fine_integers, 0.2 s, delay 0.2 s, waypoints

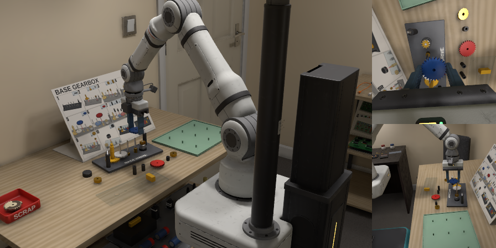R 616 -133 881, -1 0 -100, -99 15 1, 50. Base. Camera -466 941 1511, 57 -73 -37, -79 -61 0
61583,-13271,88097,20419,-23775,-75,4963,0,0,0

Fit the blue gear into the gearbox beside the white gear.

63454,-13061,86806,20531,-23702,2,3969,-17,-1,0
